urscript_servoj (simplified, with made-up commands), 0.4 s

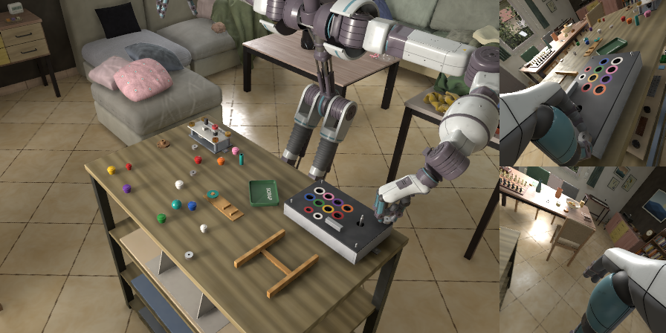R joints 114 98 -61 138 -97 99 -119, 419 -459 1312, -1 0 -100, 90 -44 -1, 119, tips 21 -14 152, 30 130 154, 6 130 155. L joints 115 104 -111 91 121 -53 -61, 461 725 975, 1 -1 -100, -83 55 -1, 6, tips 21 -38 152, 24 -76 154, 9 -54 89. Torso joints 518. Base. Camera 1389 1165 1862, -52 -61 -60, -76 65 0
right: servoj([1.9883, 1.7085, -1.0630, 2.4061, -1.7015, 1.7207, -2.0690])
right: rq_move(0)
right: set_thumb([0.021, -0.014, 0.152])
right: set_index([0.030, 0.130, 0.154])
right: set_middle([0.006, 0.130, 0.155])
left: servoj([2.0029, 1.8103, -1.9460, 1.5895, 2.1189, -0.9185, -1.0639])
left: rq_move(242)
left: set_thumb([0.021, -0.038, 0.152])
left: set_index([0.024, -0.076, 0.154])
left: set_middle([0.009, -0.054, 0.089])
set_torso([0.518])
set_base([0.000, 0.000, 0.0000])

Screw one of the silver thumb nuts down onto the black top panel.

right: servoj([1.9885, 1.7111, -1.0633, 2.4061, -1.7010, 1.7191, -2.0707])
left: servoj([2.0170, 1.7547, -1.9632, 1.5063, 2.2094, -1.0670, -1.3169])
left: rq_move(255)
left: set_thumb([0.025, -0.068, 0.141])
left: set_index([0.030, -0.046, 0.141])
left: set_middle([0.009, -0.054, 0.083])
set_base([0.000, 0.000, 0.0004])
